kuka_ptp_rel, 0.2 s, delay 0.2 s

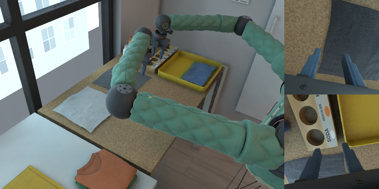R joints 92 50 -87 100 89 -92 -41, 820 -286 893, 6 -1 -100, -100 -1 -6, 41. L joints 96 19 -92 90 92 -88 -19, 816 -77 893, 7 0 -100, 100 1 7, 42. Torso joints 501. Base. Camera 225 941 1661, 38 -69 -62, -85 -52 6

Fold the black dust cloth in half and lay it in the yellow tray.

R: PTP_REL {A1 0.39, A2 -4.07, A3 -0.47, A4 -5.39, A5 0.93, A6 -0.40, A7 -1.28}
L: PTP_REL {A1 -0.31, A2 0.34, A3 0.23, A4 -4.05, A5 0.81, A6 -0.65, A7 -4.48}
SET_torso({t1 -2.3})
